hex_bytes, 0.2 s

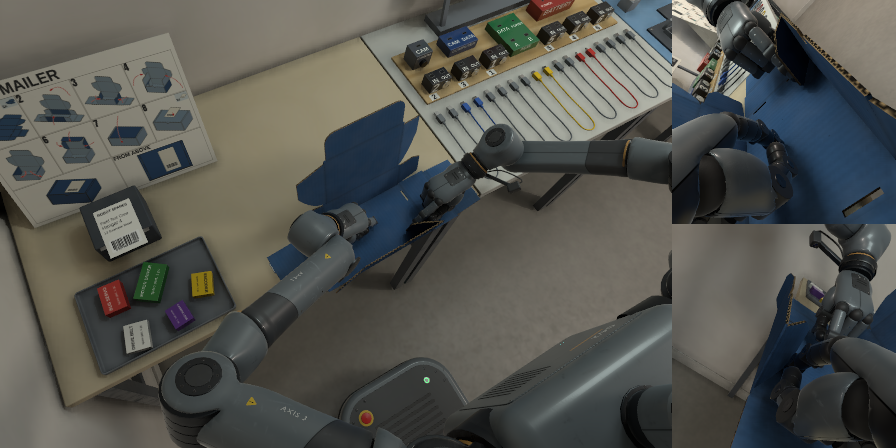R 295 936 471, -17 97 -16, -88 -23 -42, 0, tips 35 77 95, 30 110 120, 6 40 64, -13 38 59. L 95 932 410, -3 98 17, -79 8 -61, 0, tips 36 -77 94, 30 -110 121, 6 -40 64, -13 -38 60. Base. Camera 1791, 6 90 42, 100 -7 0

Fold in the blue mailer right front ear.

73E70A7917E77AB844FFF800800800800800800800800800800800800800800800800800800FFF800800800800800800800800800800800800800800800
